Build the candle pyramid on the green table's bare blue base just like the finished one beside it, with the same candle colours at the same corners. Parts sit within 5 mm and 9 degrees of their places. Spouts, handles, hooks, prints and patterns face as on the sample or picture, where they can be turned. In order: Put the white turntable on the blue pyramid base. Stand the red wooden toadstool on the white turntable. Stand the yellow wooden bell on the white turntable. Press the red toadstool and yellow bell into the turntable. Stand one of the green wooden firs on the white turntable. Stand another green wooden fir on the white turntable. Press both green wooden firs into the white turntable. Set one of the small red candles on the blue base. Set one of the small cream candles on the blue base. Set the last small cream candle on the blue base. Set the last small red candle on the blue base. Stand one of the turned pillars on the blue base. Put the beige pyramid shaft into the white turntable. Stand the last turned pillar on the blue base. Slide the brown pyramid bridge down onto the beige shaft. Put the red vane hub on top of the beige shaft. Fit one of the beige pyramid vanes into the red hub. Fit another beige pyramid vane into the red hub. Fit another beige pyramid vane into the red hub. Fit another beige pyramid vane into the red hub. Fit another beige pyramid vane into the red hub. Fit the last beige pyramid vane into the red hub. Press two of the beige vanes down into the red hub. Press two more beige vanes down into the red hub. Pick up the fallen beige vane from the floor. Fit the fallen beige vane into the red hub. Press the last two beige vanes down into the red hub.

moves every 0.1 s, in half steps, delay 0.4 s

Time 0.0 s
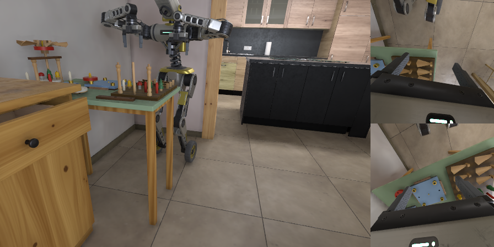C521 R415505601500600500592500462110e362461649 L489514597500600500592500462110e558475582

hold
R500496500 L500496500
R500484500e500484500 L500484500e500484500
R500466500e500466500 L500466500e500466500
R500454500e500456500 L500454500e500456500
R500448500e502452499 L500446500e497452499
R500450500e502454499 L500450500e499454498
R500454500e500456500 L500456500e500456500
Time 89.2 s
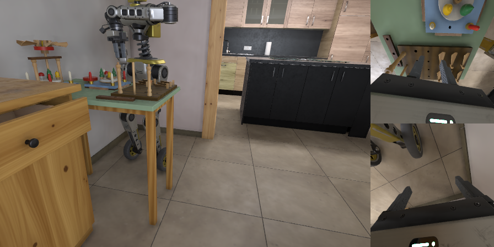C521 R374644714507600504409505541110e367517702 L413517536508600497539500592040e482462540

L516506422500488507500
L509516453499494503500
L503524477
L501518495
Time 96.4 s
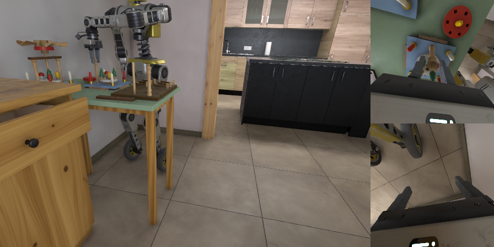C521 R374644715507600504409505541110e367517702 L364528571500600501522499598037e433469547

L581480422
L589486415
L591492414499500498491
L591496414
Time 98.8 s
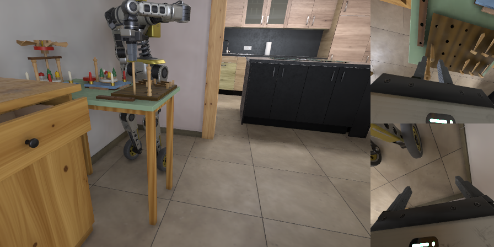C521 R374644714507600504409505541110e367517702 L439518498500600500522500598028e495461544

L500546500
L500534500
L500516500
L500504500
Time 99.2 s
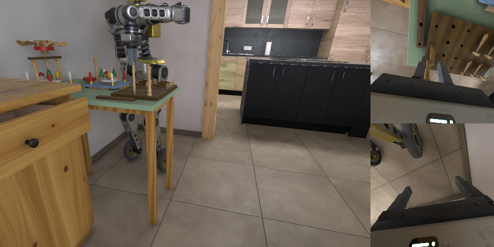C521 R374644714507600504409505541110e367517702 L439526498500600500522500598028e494463544

hold
L500500500500500500472
hold
hold
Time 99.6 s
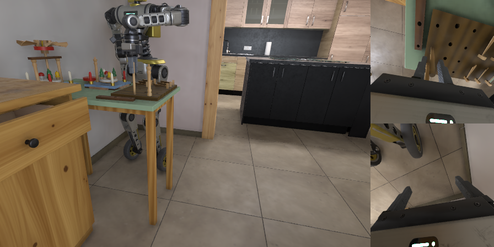C521 R374644715507600504409505541110e367517702 L439532498501600500522500598028e493465544

hold
hold
hold
L500478500
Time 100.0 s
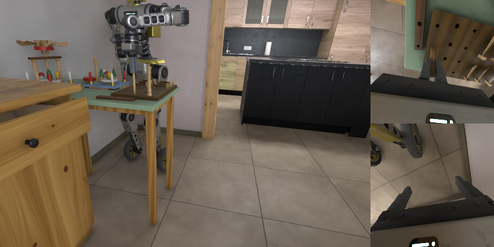C521 R374644714507600504409505541110e367517702 L439532498501600500522500598010e493465544

L498454504
L484436519
L466432540
L448436560
L436446576
L432458584
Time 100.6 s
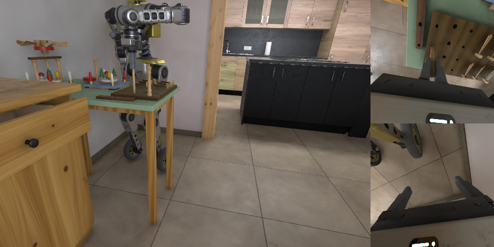C521 R374644714507600504409505541110e367517702 L438524500500600500522500598010e494462544

L429464583
L427470584
L427472587e450486484
L427476587
